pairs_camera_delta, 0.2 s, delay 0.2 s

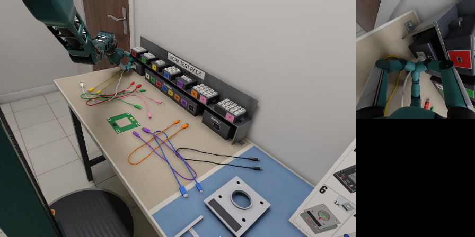R -272 -289 1208, 51 35 79, 83 4 -55, 0, tips 0 -9 137, 6 3 136, -8 5 138. Base. Camera 554, 9 -79 -60

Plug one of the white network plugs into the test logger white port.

position x=-4 y=+2 z=-2 rotation rx=-0.2 ry=-0.1 rz=+0.0 thumb thumb_x=+0 thumb_y=-2 thumb_z=-2 index index_x=+3 index_y=+2 index_z=-1 middle middle_x=+0 middle_y=+0 middle_z=-3 | base forward=+0 left=+0 turn_left=+0.0
